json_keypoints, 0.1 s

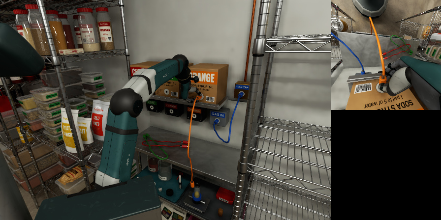R 433 -470 1216, 21 -87 -45, 31 50 -81, 13, tips 14 33 123, 25 62 125, 6 61 125. Base. Camera -401 -65 1513, 90 -24 -37, -28 -96 -4
{"arm": {"points": [408.3, -365.8, 1270.5, 428.2, -478.2, 1229.8, 438.4, -461.7, 1202.9], "thumb": [13.9, 33.4, 123.5], "index": [24.8, 62.0, 125.4], "middle": [6.4, 61.3, 124.6]}, "base": [0.0, 0.0, 0.000]}

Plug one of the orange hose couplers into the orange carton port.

{"arm": {"points": [416.4, -373.0, 1267.9, 438.2, -482.0, 1221.5, 444.4, -471.8, 1205.1], "thumb": [15.7, 62.1, 111.0], "index": [20.8, 41.4, 116.5], "middle": [5.9, 51.1, 120.4]}, "base": [0.2, 0.0, 0.000]}
